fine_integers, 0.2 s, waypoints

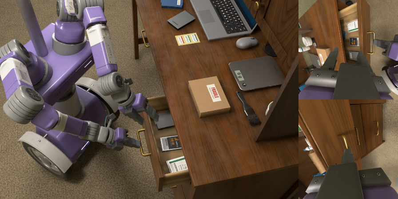R 551 -101 70, 65 49 -59, -46 -36 -81, 0. L 586 -69 254, 52 23 -82, -76 -32 -57, 59. Camera 948 -633 1300, -31 50 -81, 84 54 0
55110,-10122,7038,-20117,9978,-5165,0,58609,-6852,25356,-21721,14329,-4427,5927

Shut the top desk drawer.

58443,-6303,6934,-20049,9926,-5136,0,58715,-6796,25211,-21734,14333,-4422,5985
